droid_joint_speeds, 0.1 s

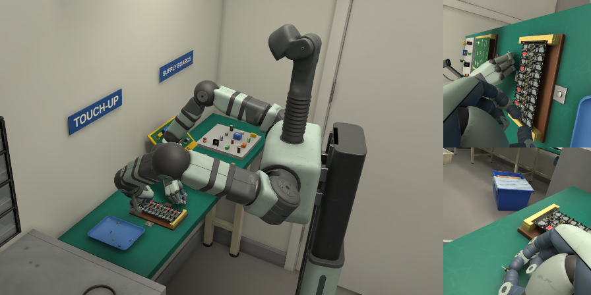R joints 107 12 3 84 -42 -56 -61, 384 -135 3, -59 -5 -81, -7 100 -1, 0, tips 15 32 91, 16 44 92, 6 37 57, -8 34 52. L joints 119 19 34 95 -2 -32 -129, 503 34 77, 36 -17 -92, 56 83 6, 4, tips 14 -27 90, 15 -52 92, 6 -36 62, -8 -34 55. Torso joints 689. Base. Camera 89 1257 1049, 11 -86 -49, -98 -18 8

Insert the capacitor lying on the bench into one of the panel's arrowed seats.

[0.10, 0.01, -0.01, 0.08, -0.01, -0.02, 0.02, 1.00, 0.000, 0.000, 0.000, 0.000, 0.000, 0.000, 0.000, 0.000, 0.000, 0.000, 0.000, 0.000, 0.00, 0.00, 0.00, 0.00, 0.00, 0.00, 0.00, 0.94, 0.000, 0.000, 0.000, 0.000, 0.000, 0.000, 0.000, 0.000, 0.000, 0.000, 0.000, 0.000, 0.000, 0.000, 0.000, 0.00]
